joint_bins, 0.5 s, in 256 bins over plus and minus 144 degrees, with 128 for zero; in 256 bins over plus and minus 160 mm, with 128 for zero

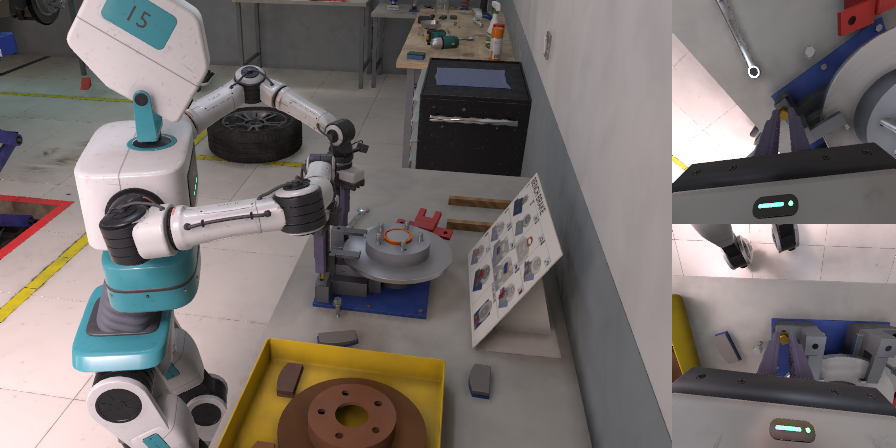R joints 99 9 -101 90 -81 81 -74, 427 21 103, 0 0 -100, 43 90 0, 16. L joints 112 41 -122 92 -74 74 88, 502 245 103, 0 1 -100, 70 -72 0, 16. Torso joints 355. Base. Camera 281 -1277 909, 12 88 -47, 99 -14 0

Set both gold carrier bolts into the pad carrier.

126 128 128 128 127 128 112 0 128 128 127 128 128 126 145 0 128 128 128 128
